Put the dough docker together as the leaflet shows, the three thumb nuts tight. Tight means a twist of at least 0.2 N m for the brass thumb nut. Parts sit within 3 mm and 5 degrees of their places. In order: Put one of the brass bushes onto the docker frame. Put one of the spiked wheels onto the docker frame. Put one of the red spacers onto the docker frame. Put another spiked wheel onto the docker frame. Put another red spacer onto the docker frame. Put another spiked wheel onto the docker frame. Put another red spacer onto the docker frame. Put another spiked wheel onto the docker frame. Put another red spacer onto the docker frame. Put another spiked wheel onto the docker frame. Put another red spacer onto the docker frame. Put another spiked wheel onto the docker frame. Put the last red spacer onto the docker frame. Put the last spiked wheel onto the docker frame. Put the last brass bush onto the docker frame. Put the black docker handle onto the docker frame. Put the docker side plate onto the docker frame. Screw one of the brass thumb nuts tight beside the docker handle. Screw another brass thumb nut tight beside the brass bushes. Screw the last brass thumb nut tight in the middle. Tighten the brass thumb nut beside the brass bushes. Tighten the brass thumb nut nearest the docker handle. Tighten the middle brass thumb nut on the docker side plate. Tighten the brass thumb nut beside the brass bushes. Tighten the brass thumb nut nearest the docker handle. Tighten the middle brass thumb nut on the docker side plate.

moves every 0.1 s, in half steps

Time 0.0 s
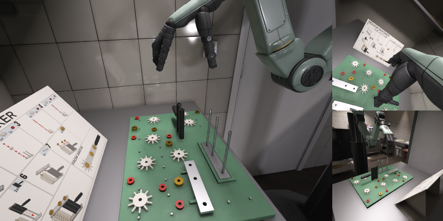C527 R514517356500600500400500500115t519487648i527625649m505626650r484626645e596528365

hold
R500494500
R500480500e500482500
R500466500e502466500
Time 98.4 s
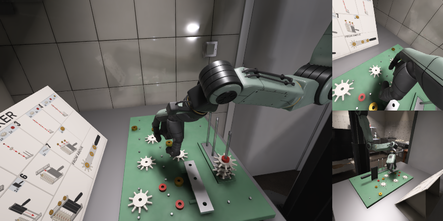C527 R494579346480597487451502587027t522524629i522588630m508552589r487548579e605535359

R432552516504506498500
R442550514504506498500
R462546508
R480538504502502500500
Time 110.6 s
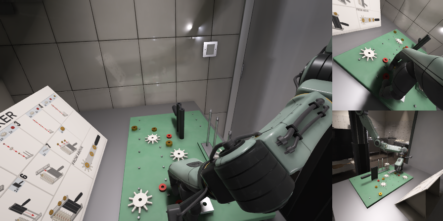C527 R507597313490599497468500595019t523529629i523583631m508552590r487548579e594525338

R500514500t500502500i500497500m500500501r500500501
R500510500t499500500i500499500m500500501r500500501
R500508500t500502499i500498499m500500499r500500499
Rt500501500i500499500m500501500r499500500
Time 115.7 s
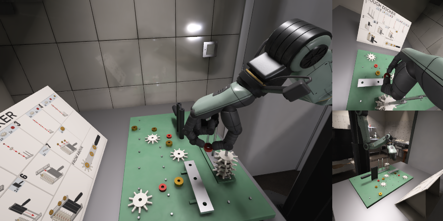C527 R524562326496599491406500533006t523538629i524572631m508554578r486550569e625541364

R512486510498462500500
R512486510498462500500
R512486510500462500500
R514486510500462500500
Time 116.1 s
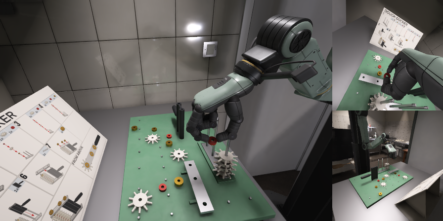C527 R527559329499599490400500504006t523538629i524572631m508554578r486550569e629542367

R514486510500464500500
R512488510500464500500
R512488510500462498500
R514488512500462498500
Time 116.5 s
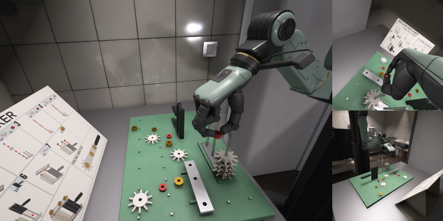C527 R530556331502599490403500476006t523538629i524572631m508554578r486550569e629542369

R514486512500462500500
R516486512500462500500
R518488514500462500500
R518490514500464498500
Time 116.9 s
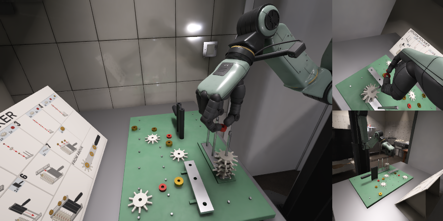C527 R533553333504599491412499452006t523538629i524572631m508554578r486550569e627542370

R516498512500466498500
R510510508500472498500
R506514506500482500500
R504510504500490500500
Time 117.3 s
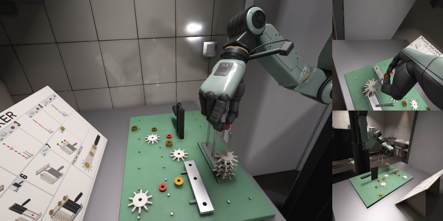C527 R536554336507599492427500432006t523538629i524572631m508554578r486550569e625541371

hold
hold
R500500500500500498500
R504502500496500492500
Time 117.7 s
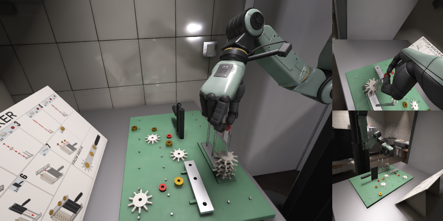C527 R537555336507599493428500430006t523538629i524572631m508554578r486550569e625541371

R506504500492500486500
R508504502490500480500
R510506502488500478500
R510506502490500482500
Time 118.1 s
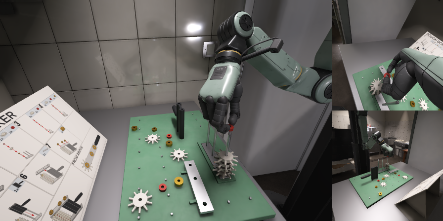C527 R539555336519597487428504430006t523538629i524572631m508554578r486550569e621541371

R506504500494500488500
R504504500
R502508500498500498500
R500510500
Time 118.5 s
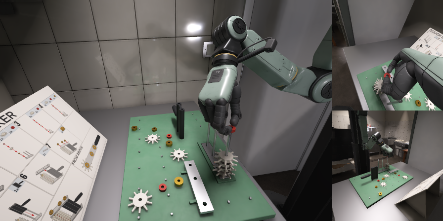C527 R541557336526595483429507430006t523538629i524572631m508554578r486550569e621541372

R500510500
R500508500
hold
hold
